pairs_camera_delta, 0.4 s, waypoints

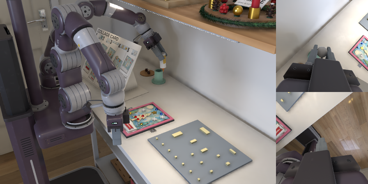R -70 164 942, 3 87 49, 8 49 -87, 0. L 129 -185 1451, 57 79 20, -42 50 -76, 31. Base. Camera 1495, -3 -88 -48

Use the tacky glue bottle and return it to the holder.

R: position x=-1 y=+0 z=+0 rotation rx=+0.1 ry=+0.0 rz=-0.1 | L: position x=-14 y=-23 z=+47 rotation rx=-2.8 ry=-8.9 rz=-1.4 grip=-3 | base forward=+0 left=+0 turn_left=+0.0
